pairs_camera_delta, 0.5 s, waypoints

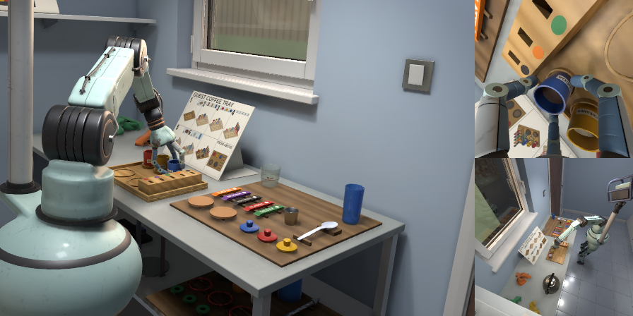R -223 31 1674, 35 91 23, -78 14 61, 60, tips 0 -37 146, 33 20 146, -34 19 146. Base. Camera 560, 5 -96 -28

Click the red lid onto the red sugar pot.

position x=+1 y=-23 z=-7 grip=+8 thumb thumb_x=+0 thumb_y=-5 thumb_z=+0 index index_x=+3 index_y=+1 index_z=+0 middle middle_x=-3 middle_y=+2 middle_z=+0 | base forward=+0 left=+0 turn_left=+0.0
